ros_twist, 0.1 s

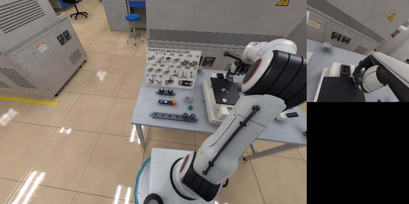R 687 -330 890, 0 0 -100, 85 -53 0, 0, tips 7 51 177, 35 81 178, 9 63 108, -13 57 96, -30 57 86. Base. Camera 15 161 1435, 59 5 -80, 9 -100 0

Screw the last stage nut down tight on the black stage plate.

twist: {linear: {x: 0.000, y: 0.000, z: 0.000}, angular: {x: 0.00, y: 0.00, z: 0.00}}
gripper: {position: 0.000}
thumb: {thumb_x: 0.031, thumb_y: -0.002, thumb_z: 0.002}
index: {index_x: -0.016, index_y: 0.013, index_z: 0.001}
middle: {middle_x: 0.000, middle_y: 0.000, middle_z: 0.000}
ring: {ring_x: 0.000, ring_y: 0.000, ring_z: 0.000}
little: {little_x: 0.000, little_y: 0.000, little_z: 0.000}
cmd_vel: {linear: {x: 0.000, y: 0.000}, angular: {z: 0.00}}
